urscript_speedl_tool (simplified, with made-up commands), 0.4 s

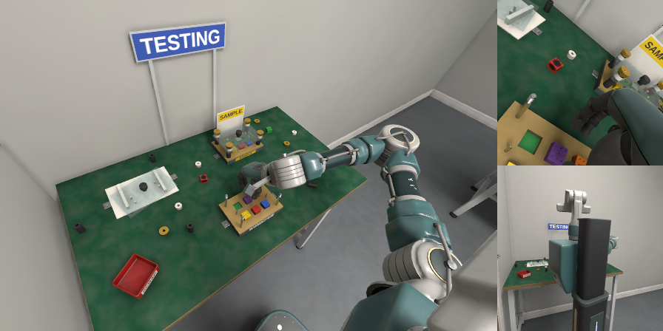R 70 603 428, -1 100 0, -58 -1 81, 39, tips 15 19 124, 24 73 125, 6 73 125, -10 41 63, -22 40 57. Base. Camera 1460, 9 75 66, 99 -12 0

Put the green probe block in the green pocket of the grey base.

speedl(in_tool([-0.146, 0.127, -0.110, -0.01, 0.00, 0.15]), a=5)
rq_move(155)
set_thumb([0.000, 0.000, 0.000])
set_index([0.000, 0.000, 0.000])
set_middle([0.000, 0.000, 0.000])
set_ring([0.000, 0.000, 0.007])
set_little([0.002, -0.004, 0.005])
set_base([0.000, 0.000, 0.000])
